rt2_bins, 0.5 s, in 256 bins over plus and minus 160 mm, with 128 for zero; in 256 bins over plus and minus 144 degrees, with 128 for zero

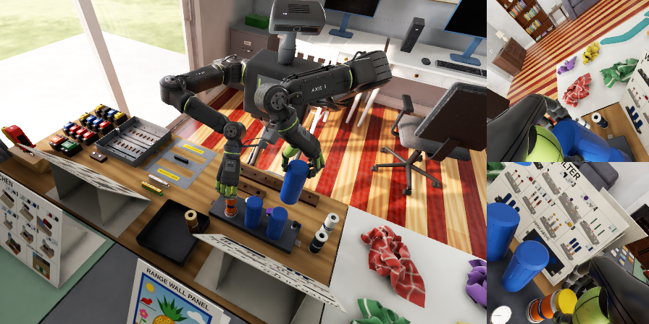R 484 20 172, 0 -1 -100, 94 33 0, 33, tips 15 21 125, 21 69 126, 4 70 126, -12 63 122, -28 65 109. L 489 221 401, 1 -1 -100, 23 -97 1, 51, tips 15 -14 124, 21 -79 125, 4 -81 125, -13 -73 121, -27 -76 109. Base. Camera 964 266 891, -63 -28 -72, -45 89 5

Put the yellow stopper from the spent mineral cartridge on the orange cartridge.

0 128 128 119 128 128 128 176 128 128 128 128 128 128 128 128 128 128 128 128 128 128 128 128 128 128 128 128 128 159 128 128 128 128 128 128 128 128 128 128 128 128 128 128 128 128 128 128
